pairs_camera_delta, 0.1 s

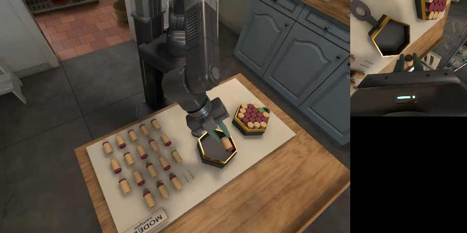R 146 60 568, 59 63 51, 81 -49 -32, 22. Base. Camera 632, 4 -56 -83

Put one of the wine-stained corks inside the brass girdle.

position x=+7 y=-4 z=+0 rotation rx=+12.5 ry=+12.5 rz=+7.6 grip=-22
